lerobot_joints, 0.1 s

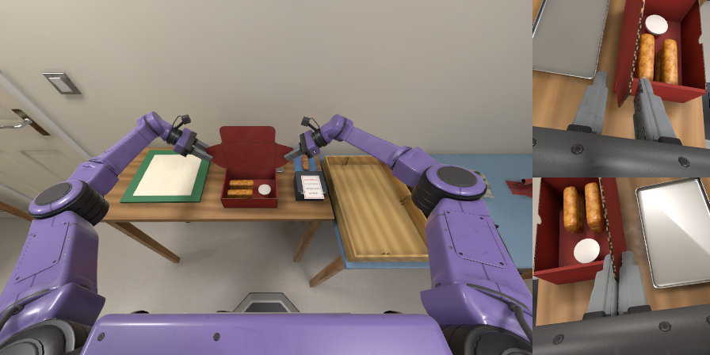R joints 88 31 78 59 127 72 -102, 639 -88 159, 0 77 -64, 100 0 1, 5. L joints 80 39 95 48 106 96 -118, 641 228 164, -1 -77 -64, -100 1 0, 30. Torso joints 816. Base. Head 0 52. Camera 126 0 666, 62 0 -78, 0 -100 0
{"right_j1.pos": 88.4, "right_j2.pos": 31.2, "right_j3.pos": 77.8, "right_j4.pos": 58.7, "right_j5.pos": 126.5, "right_j6.pos": 72.3, "right_j7.pos": -101.8, "right_grip.pos": 6, "left_j1.pos": 80.4, "left_j2.pos": 39.4, "left_j3.pos": 95.3, "left_j4.pos": 48.0, "left_j5.pos": 106.0, "left_j6.pos": 96.5, "left_j7.pos": -118.3, "left_grip.pos": 32, "t1.pos": 816.2, "forward.pos": 0.0, "left.pos": 0.0, "turn_left.pos": 0.0, "pan.pos": 0.0, "tilt.pos": 51.6}

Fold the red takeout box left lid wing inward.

{"right_j1.pos": 88.1, "right_j2.pos": 30.8, "right_j3.pos": 77.8, "right_j4.pos": 58.4, "right_j5.pos": 126.5, "right_j6.pos": 72.0, "right_j7.pos": -101.8, "right_grip.pos": 0, "left_j1.pos": 79.3, "left_j2.pos": 38.7, "left_j3.pos": 95.7, "left_j4.pos": 48.6, "left_j5.pos": 106.5, "left_j6.pos": 94.5, "left_j7.pos": -117.2, "left_grip.pos": 32, "t1.pos": 816.1, "forward.pos": 0.0, "left.pos": 0.0, "turn_left.pos": 0.0, "pan.pos": 0.0, "tilt.pos": 51.6}
